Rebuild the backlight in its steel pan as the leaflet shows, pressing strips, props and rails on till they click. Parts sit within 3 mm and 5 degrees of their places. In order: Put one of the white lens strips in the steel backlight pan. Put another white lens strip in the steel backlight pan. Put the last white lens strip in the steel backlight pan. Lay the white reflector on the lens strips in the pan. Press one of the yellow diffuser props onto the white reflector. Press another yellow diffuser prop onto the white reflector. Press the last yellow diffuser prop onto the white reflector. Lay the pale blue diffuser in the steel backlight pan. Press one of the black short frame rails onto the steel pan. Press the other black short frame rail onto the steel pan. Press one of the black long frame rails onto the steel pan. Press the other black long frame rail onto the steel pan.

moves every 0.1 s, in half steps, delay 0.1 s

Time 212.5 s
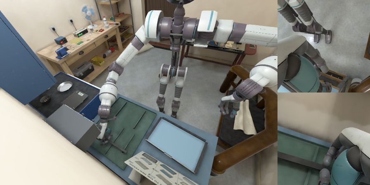C548 R414738344520596481440497420001t524542633i527572636m509556579e427676491 L634694365508589454526454415025t521465653i530419655m506419655e720607426

hold
hold
R529476508486500506500
R561452517470500514500
R587440524461498519500
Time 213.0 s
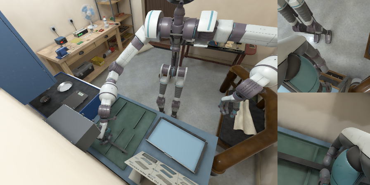C548 R417735345517596476440491420001t524542633i527572636m509556579e427678497 L633694365507589454526454415025t521465653i530419655m506419655e720607426

R592442522461498519500
R603446519462500517500e545562561
R611452516465500516500
R618458511468500515500
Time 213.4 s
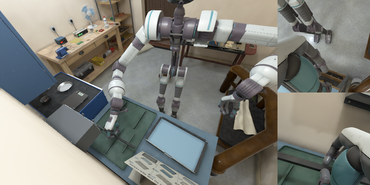C548 R434723348505588452443463426001t524542633i527572636m509556579e435690510 L634694366507589454526454415025t521465653i530419655m506419655e720607426

R621464505474502511500
R624472498480504508500e591570501
R623476491487504504500e587558484
R624488482498504499500e581548465
